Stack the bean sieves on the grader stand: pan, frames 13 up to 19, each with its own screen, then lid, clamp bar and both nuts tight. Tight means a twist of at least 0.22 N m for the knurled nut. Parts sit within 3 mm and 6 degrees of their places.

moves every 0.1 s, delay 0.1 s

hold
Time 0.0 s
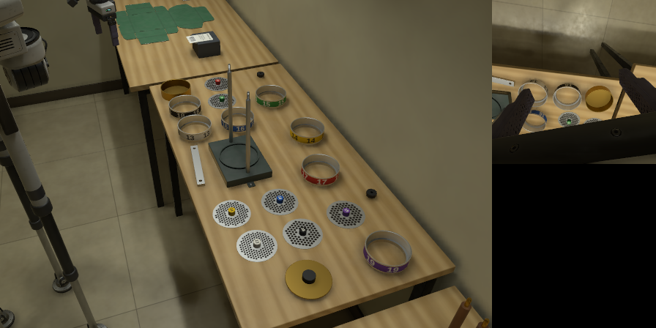C540 R384674616499600500435499576110e296632625

Re501506504
Re504513509
hold
Re502507504
hold
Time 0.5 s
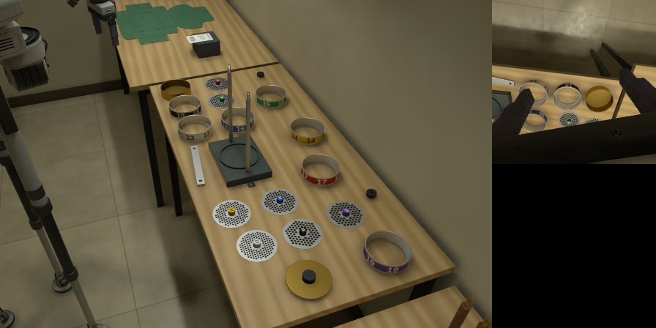C540 R384674616499600500435499576110e297635628

hold
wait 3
B500499500
B500496500
B501490500
B501484500
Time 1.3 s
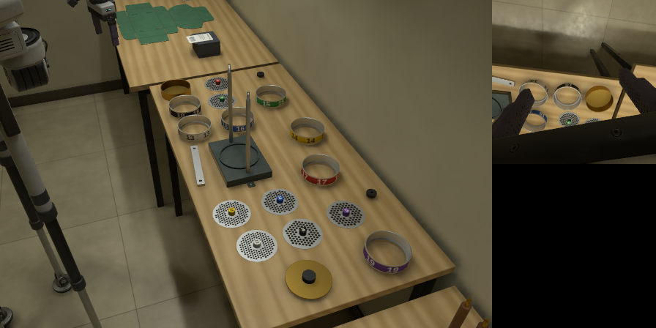C540 R384674616499600500435499576110e297636628

B501478500
B501473500
B502469500
B502465500
B502461500
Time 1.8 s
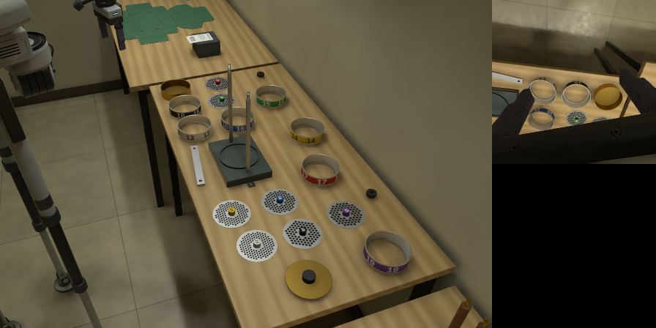C540 R392674607499600500435499576110e305636619

B502458500
B502457500
B502456500
B502456500
B502456500
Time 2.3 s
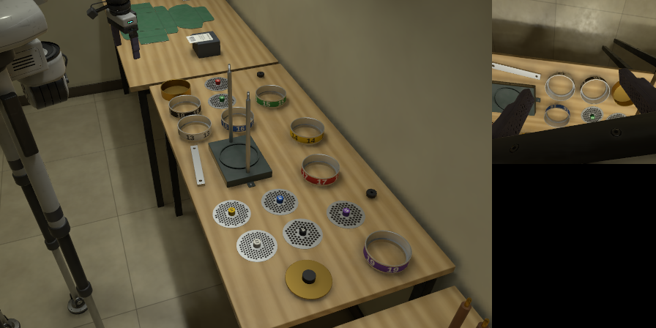C540 R407674591499600500435499576110e320636603

R500500500 B502458500
B502460500
B502463500
B502467500
B502471500
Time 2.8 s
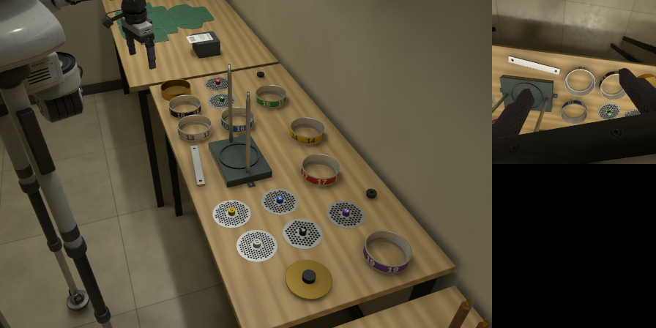C540 R422674576499600500435499576110e334636588

B502476500
B501482500
B500488500
hold
hold
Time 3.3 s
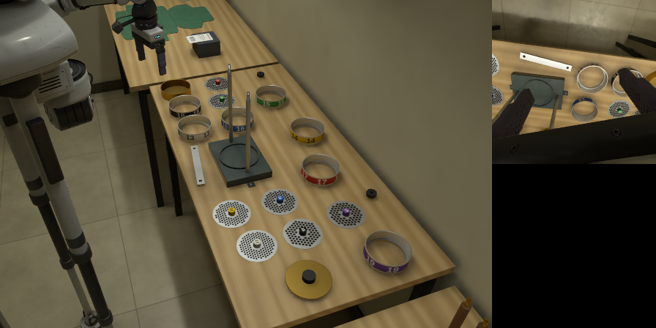C540 R430674567499600500435499576110e342636579

hold
hold
hold
R500500501500500500460
R499503507500497500460
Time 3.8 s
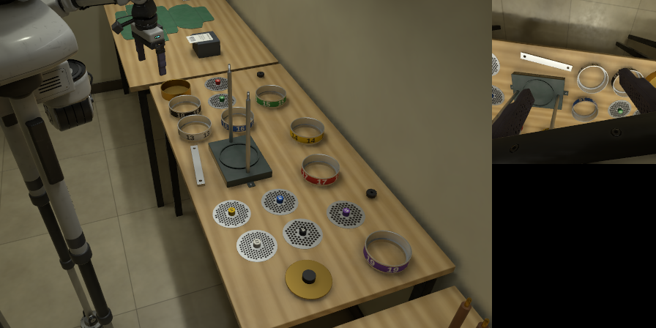C540 R429674567499600500435499576110e342636579

R498508515500494499460
R496517527500489499500
R494525538500486500460
R494531544500483500460
R494533546500482500460e493512500
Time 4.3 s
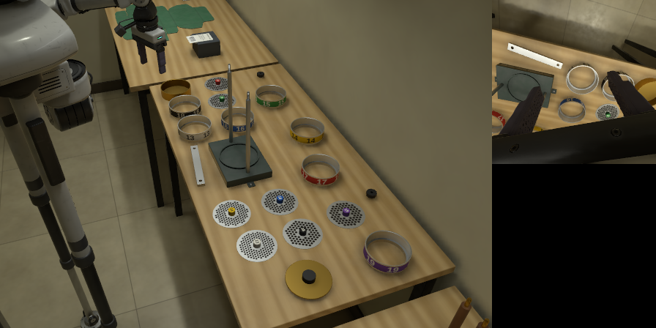C540 R428680577500600500426500567076e339640579

R493533546500482500460
R493533546500482500463
R494534546500482500500
R494534546501482500500
R494534545501483500500
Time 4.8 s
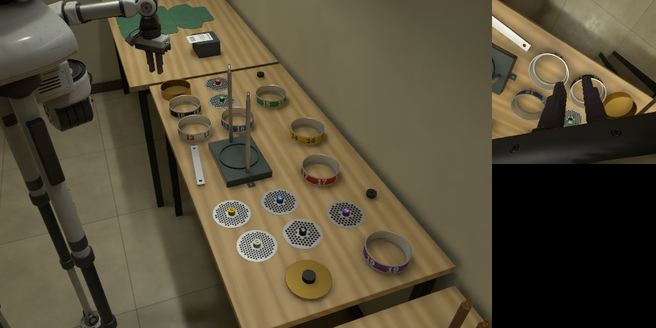C540 R425697601500600499408500540020e337647580

R493534545500483500500
R493534546500483500500
R493534546501483500500
R494534545501483500500
R493534545501484499500
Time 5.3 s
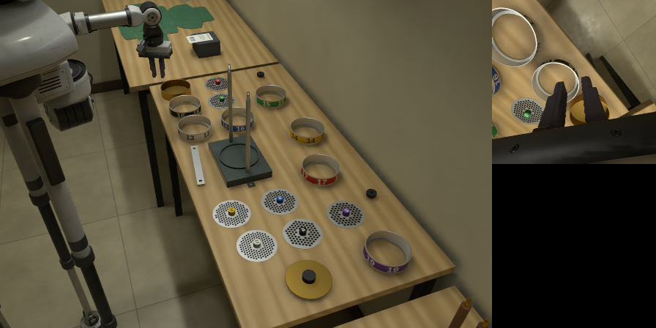C540 R422715624500600499401500511020e341656584

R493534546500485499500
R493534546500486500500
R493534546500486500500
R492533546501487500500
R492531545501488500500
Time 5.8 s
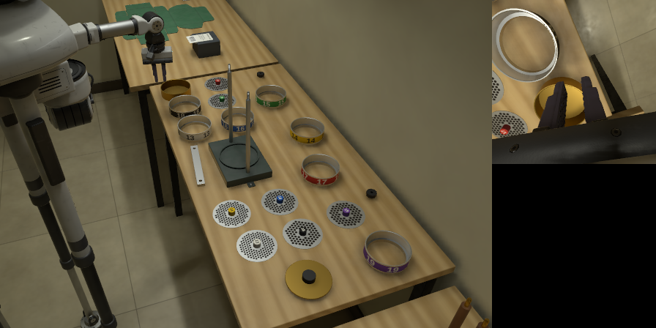C540 R418732648500600499401500484020e350666589

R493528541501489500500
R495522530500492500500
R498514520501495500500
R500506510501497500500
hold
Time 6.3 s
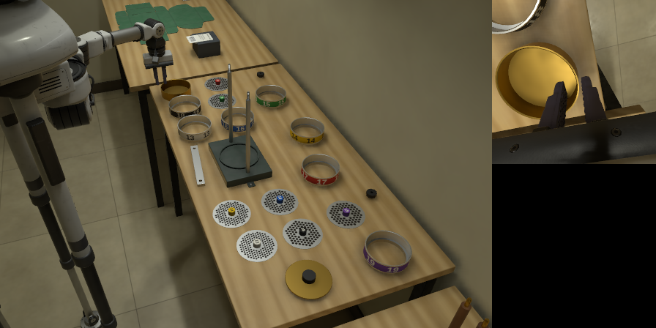C540 R415745666500600499405500469020e362674593

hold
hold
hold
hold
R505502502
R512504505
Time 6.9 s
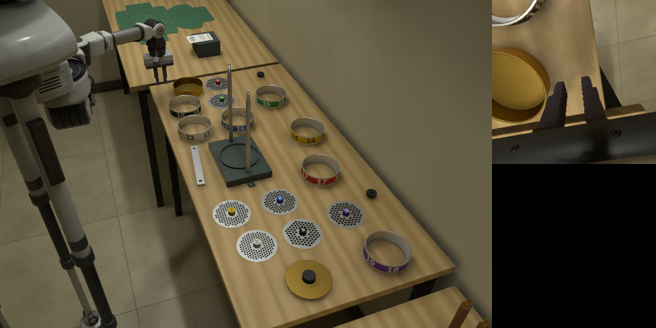C540 R415745667500600500406500467020e363674594

R519506508
R523506509
R521506508
R516507507
R508512504
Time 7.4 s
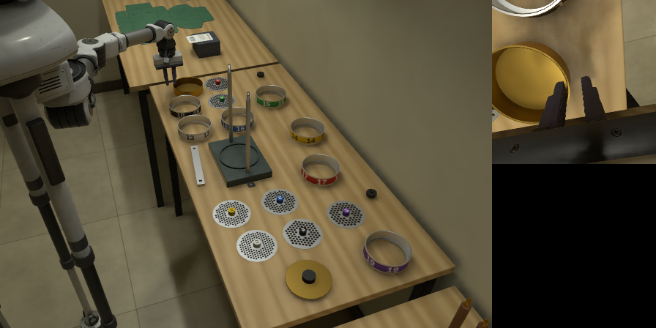C540 R425748671500600500405500467020e375676595

R503517501
R500518500
R499516500
R500512500
R500507500
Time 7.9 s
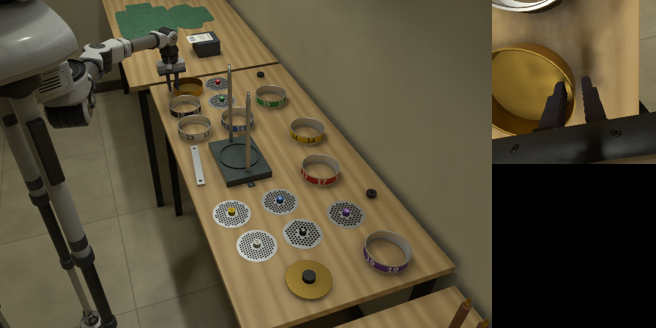C540 R426756671500600500405500467020e379680595

R500503500
hold
R500500500500500500480
hold
hold
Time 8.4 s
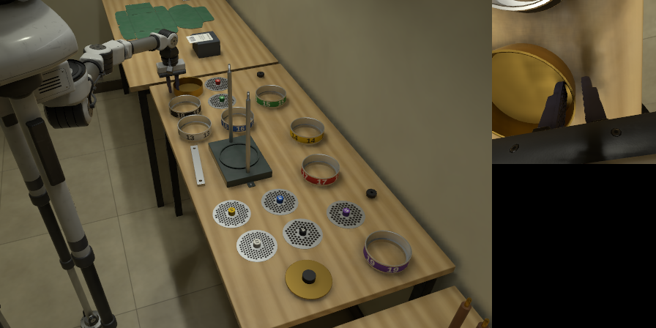C540 R426757671500600500405500467018e379681595

hold
hold
hold
R500490500
R501479498
R502466492500500499500
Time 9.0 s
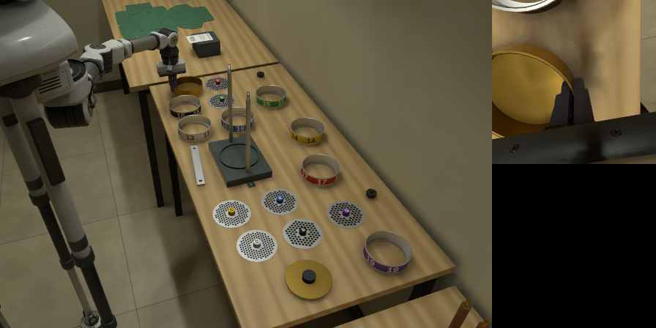C540 R426755671499600500405500467003e379681595

R503461483
R506461470
R509466459
R510473452
R511479448
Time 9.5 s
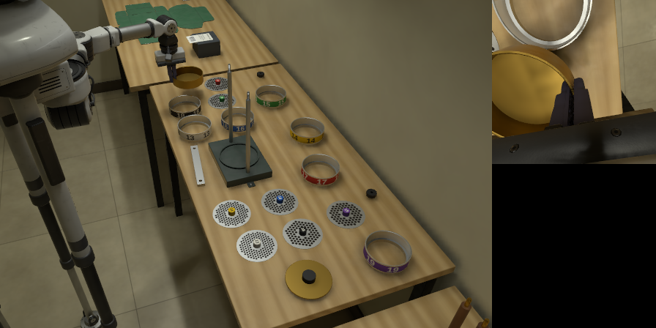C540 R429737657500600501406500467003e366670594

R512485445
R512490444500500500500
R512494444
R512496443e485497494
R512499443e490501496
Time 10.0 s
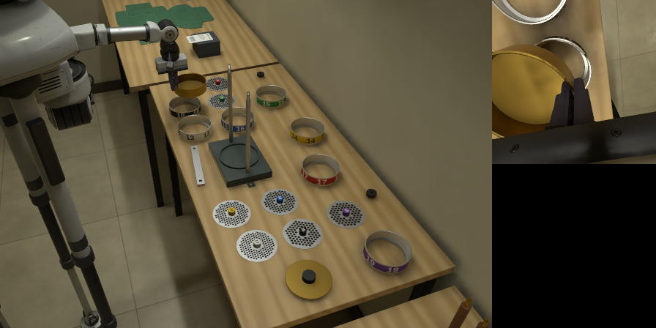C540 R434732628500600501406500467003e353664591

R512502443
R512505443
R512507444
R513507444500500500500
R513506444
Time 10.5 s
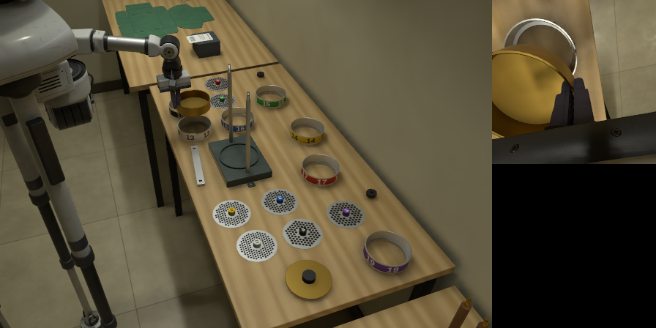C540 R439734599500600500406500467003e349664589

R515506444
R517506445
R520507446e530508509
R524508448e537510511
R529509452e545511511
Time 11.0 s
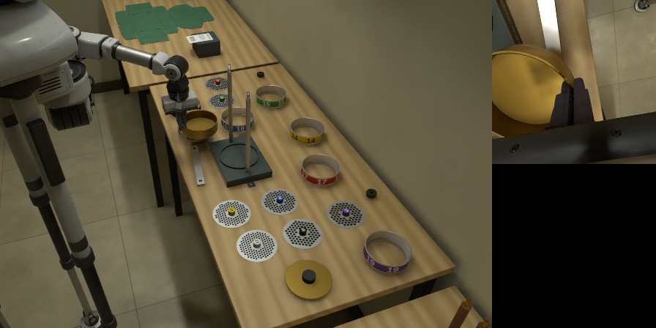C540 R447738570500600500406500467003e358665592

R535508456e553509510
R541512463e560513508
R548510473e562512502
R550510485500500500500
R548509494
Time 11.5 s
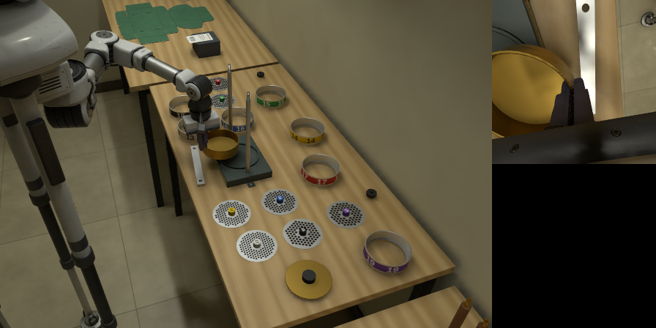C540 R467743551500600500406500467003e387670596

R537507500
R524504503
R512502503
hold
hold
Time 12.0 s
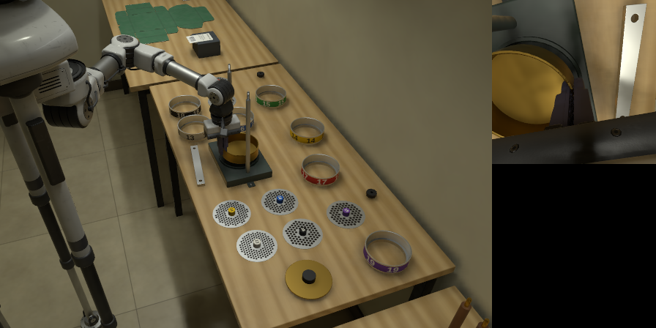C540 R481746551500600500406500467003e403673594

hold
hold
hold
R499499501
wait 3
R499502500
R498505499
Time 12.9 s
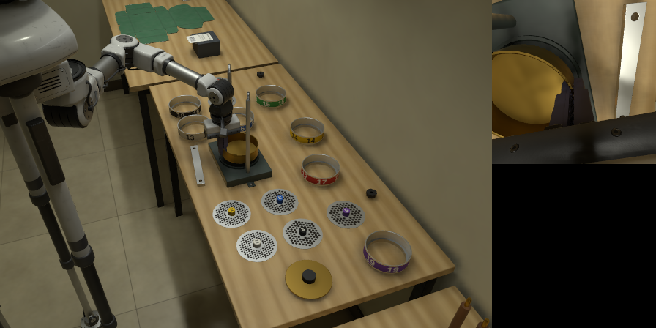C540 R481746551500600500406500467003e402673594

R498506499
R499506499
R500506500
R500506500
R500505500
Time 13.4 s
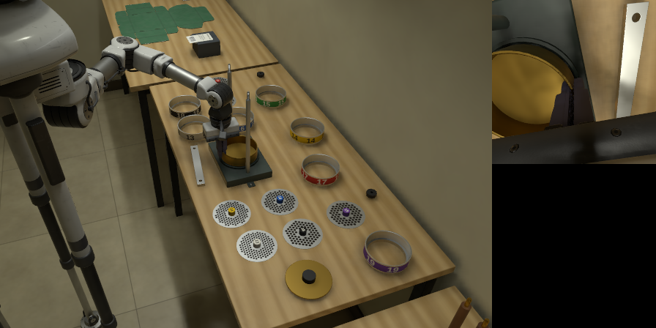C540 R480749551500600500406500467003e402675594

R500504500
hold
R500501500500500500500
hold
hold
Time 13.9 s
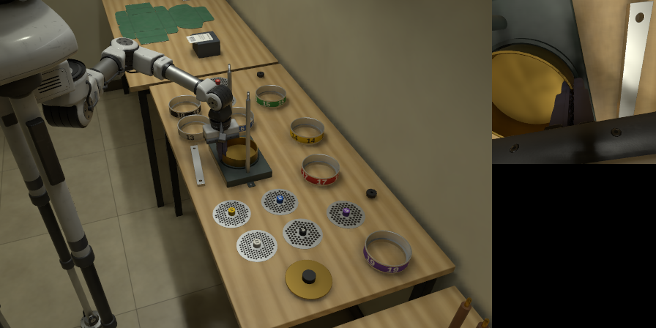C540 R480750551500600500405500467003e402675594

R500501500500500501517
hold
hold
hold
hold
hold
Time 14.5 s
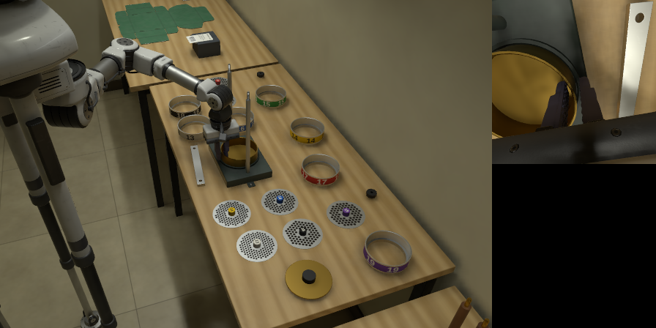C540 R480751551500600500405500467020e402676594

R500495500
R500486500
R499480501
R498479502
R492479508500498500500
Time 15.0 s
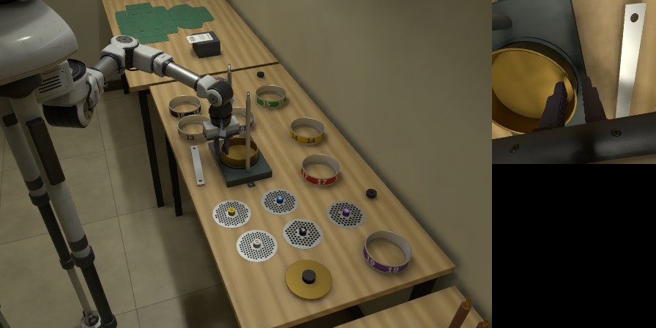C540 R480746551500600500406500467020e402673594

R482476519500494500500
R472476530500492500500e459489506
R465480536500491500500
R461489539500492500500
R460499540500493500500
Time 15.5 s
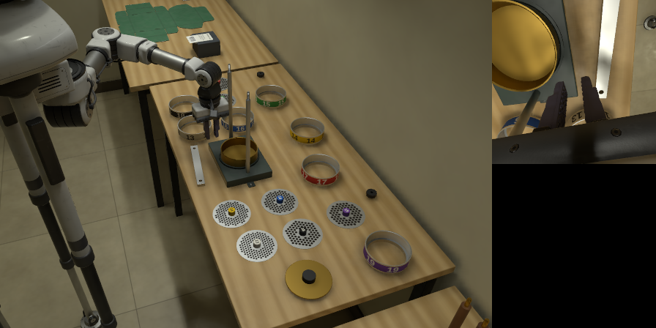C540 R470735562500600500409500458020e387667596

R460509540500495500500
R460516540500496500500
R461519538500496500500
R463519537500495500500
R469515531500495501500e469508490
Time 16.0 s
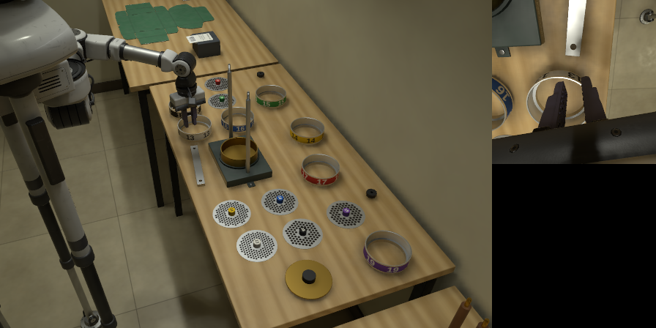C540 R450739583501600499414500450020e360668593

R479511522501496500500
R489506512501497500500
R495502505
hold
hold
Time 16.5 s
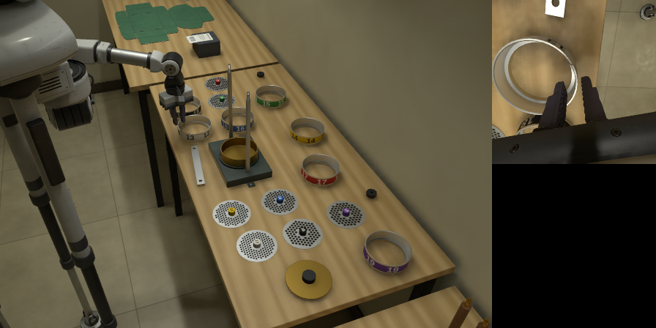C540 R440744593500600500417500444020e351670590

hold
hold
R501508499
R501516498499500501500
R501522498
R500522499500500500500
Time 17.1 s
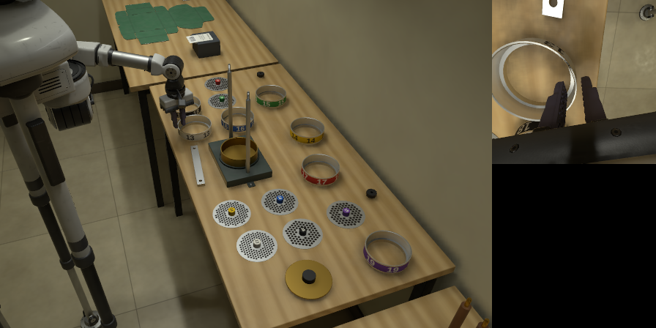C540 R440748592499600499417499444020e351672590

R500519499
R500515500
R501510500
R500507500
hold
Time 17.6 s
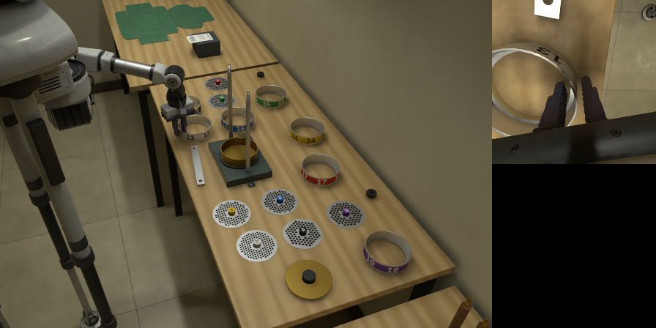C540 R440756592500600500417500444020e352676590

hold
hold
R500500500500500500480
hold
hold
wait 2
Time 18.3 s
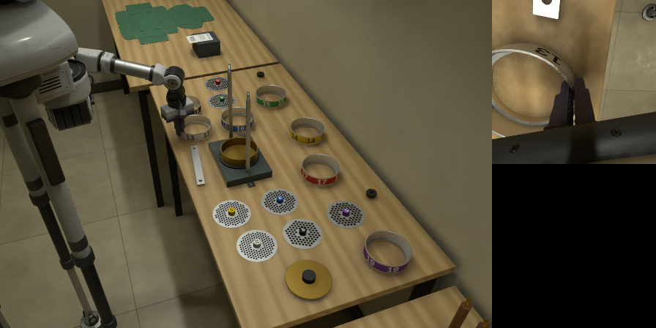C540 R440757592500600500417500444003e352676590

hold
R500494500
R500484499
R502472493500501500500
R503463484500503500500
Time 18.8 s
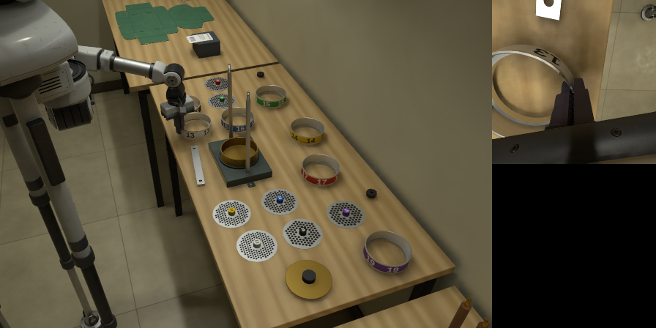C540 R440753592500600499417499444003e352675590

R506460472500505500500
R508463461500506500500
R512471452500509500500e516490505
R516480447500511500500
R523488448500512500500
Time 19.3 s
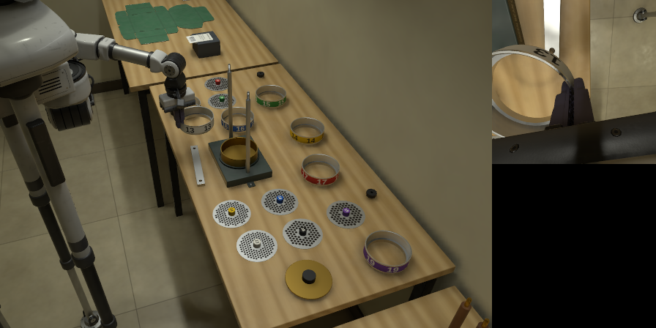C540 R444735573499600500411499454003e355666591

R530494452500510500500
R539499459500508500500
R547501467e562507508
R551503479499502499500
R553504491499501499500
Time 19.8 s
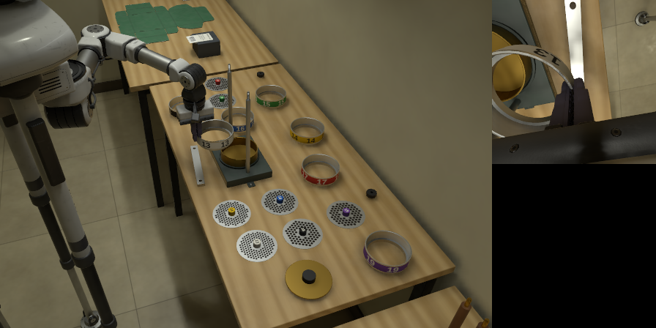C540 R463733552499600500406499467003e381665596

R546504499
R534501503
R519500504
hold
hold
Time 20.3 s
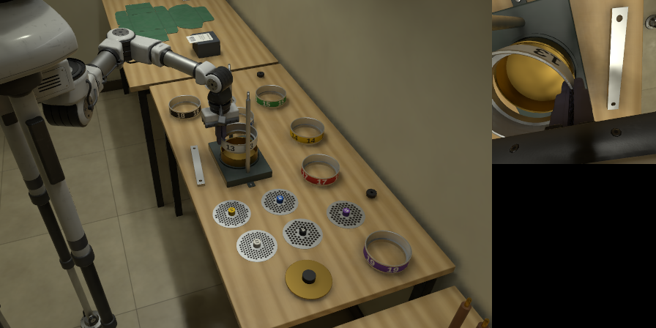C540 R480735551499600500406499467003e401668594

hold
hold
R500504500
R500509500
R501512500
R500512500
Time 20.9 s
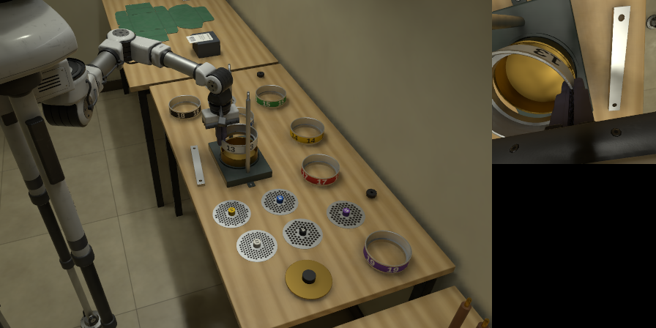C540 R480736551499600500406499467003e401668594

R500511499
R500509499
R500507500
R500505500
R500503500
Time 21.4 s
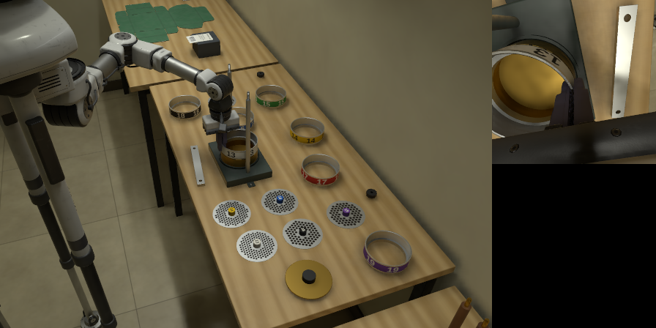C540 R480742551499600500405499467003e402671594

hold
hold
R500501500500500501517
hold
hold
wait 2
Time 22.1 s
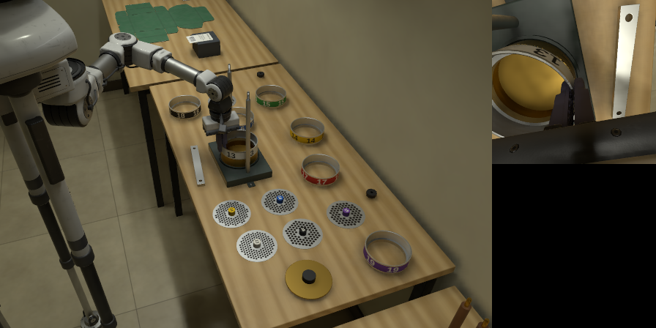C540 R480742551500600500405500467011e402671594

hold
R500494500
R500485500
R500475499500498500500
R499468497500492500500
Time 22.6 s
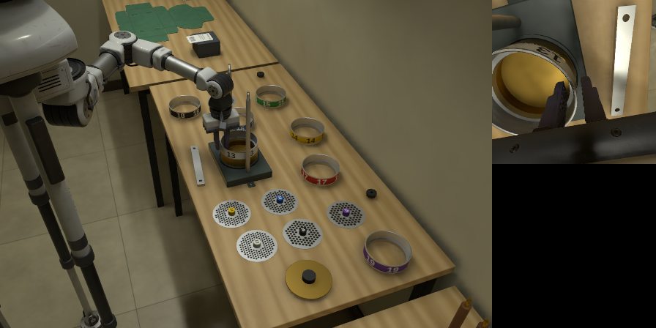C540 R480739551499600500406499467020e402670594

R499467494500487500500
R500472491500483500500
R501479487500481500500
R501482484500480500500
R501484479500480500516e511494497
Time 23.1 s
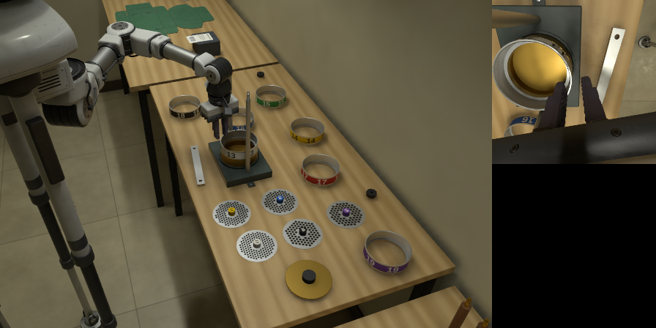C540 R480725547500600500418500443020e403662594

R501486473500480500500
R502489464500480501500
R504493455500480501500
R507499449500480500500
R512506447500480500500
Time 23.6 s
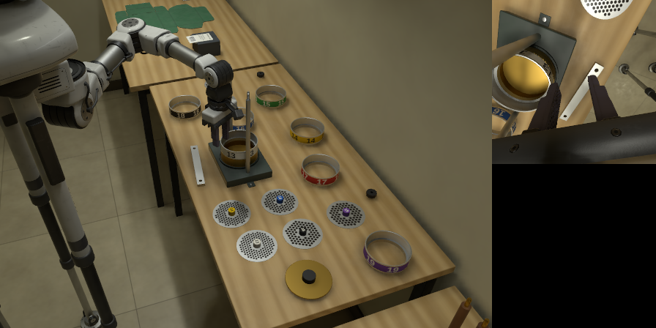C540 R481719529499600500443500418036e413658591

R516513449500479500500
R519519452500479500500
R521522453500480500500e545513474
R521524454500480500500
R522525454500480500500
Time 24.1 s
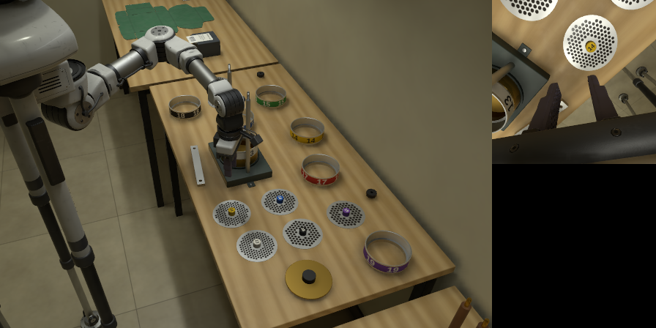C540 R490727503499600501476500403036e436659579

R522525454500480500500
R521525453500480500500
R521524452500479500500
R521522453500480499500
R521519455500481499500
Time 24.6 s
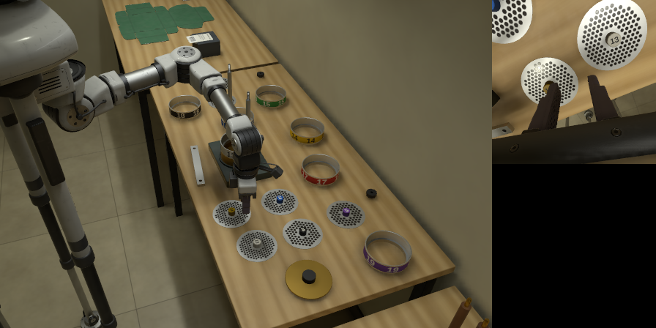C540 R500740479499600501512501401036e457666559

R518515462500484500500
R512510472500489500500
R507506485500494499500
R503502494
hold
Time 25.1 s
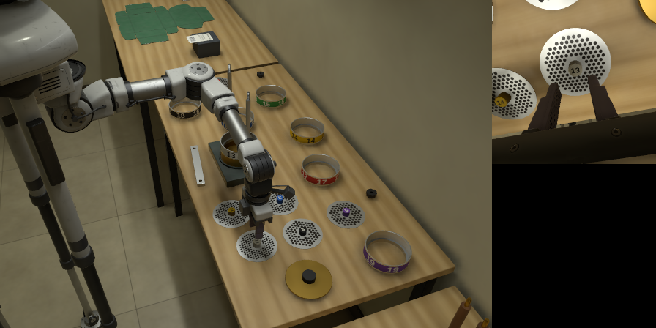C540 R507746464500600501532501405036e466671543

R500500500499500500500
hold
R500504500
R501512500
R501520500
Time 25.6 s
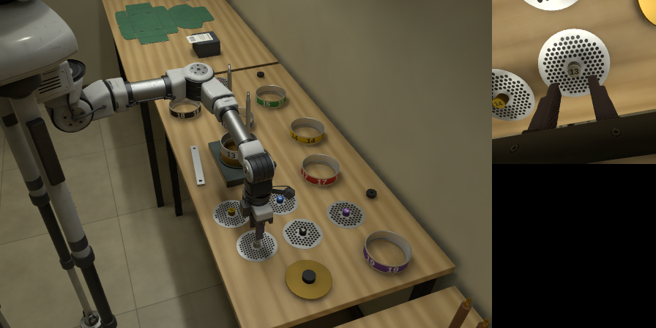C540 R507747464500600500533500405036e466672543

R501524500
R500523500
R500519500
R500513500
R500509500
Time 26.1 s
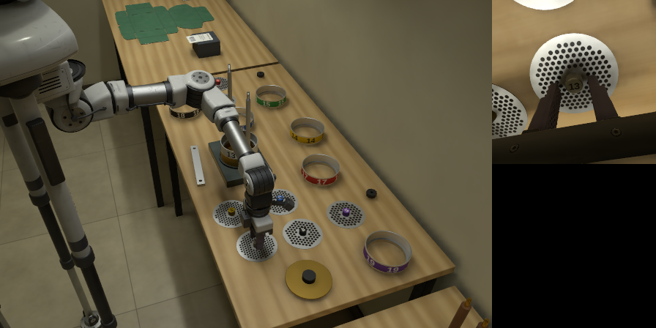C540 R507758464500600500532500405036e466677542

hold
hold
R500500500
R500500500500500500464
hold
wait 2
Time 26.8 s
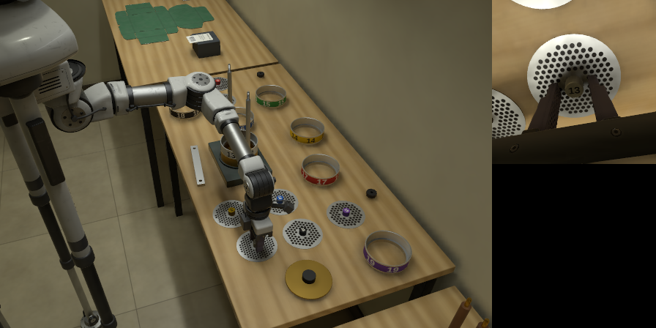C540 R507759464500600500532500405029e466678541

hold
hold
R500498501
R500493501
R497485505
R490477513e492491518
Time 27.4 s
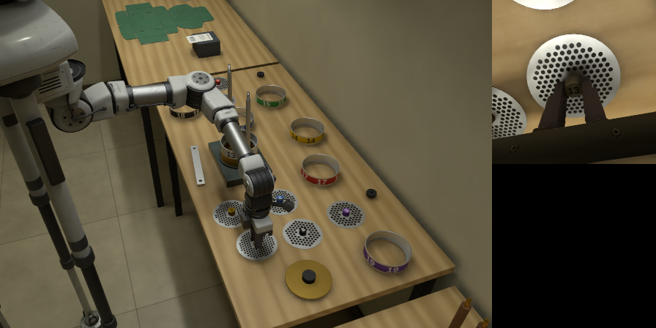C540 R507757464500600500532500405020e466678542

R482471523e487486527
R477467530
R474467535
R471469537
R469474540
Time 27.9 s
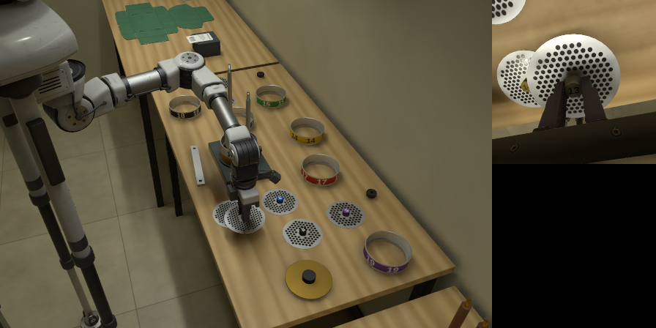C540 R497742478500600500532500405020e459670556

R468478541
R467484542
R467489543
R467493545
R468495547500500500500
